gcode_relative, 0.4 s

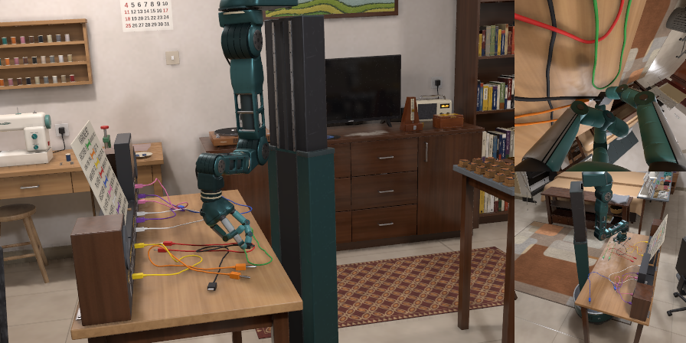R 214 158 51, -35 49 -80, -47 65 60, 27, tips 0 29 107, 16 9 150, -16 9 150. Base. Camera 1009 1494 628, -53 -82 -23, -83 55 -5

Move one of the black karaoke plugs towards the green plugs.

G91 G1 X-35.8 Y-9.9 Z-20.3 A0.2 B0.3 C13.9 S12.7
